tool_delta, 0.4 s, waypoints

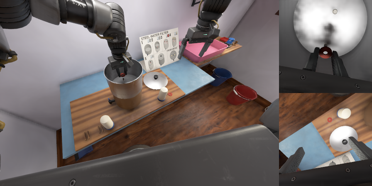R 265 272 442, 0 100 0, -98 0 -19, 110. L -103 382 425, -4 100 9, -89 0 -45, 31. Base. Camera 607, 0 81 59, 100 0 0

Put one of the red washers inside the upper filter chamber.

R500500500 L503499533500500500492 B500500500
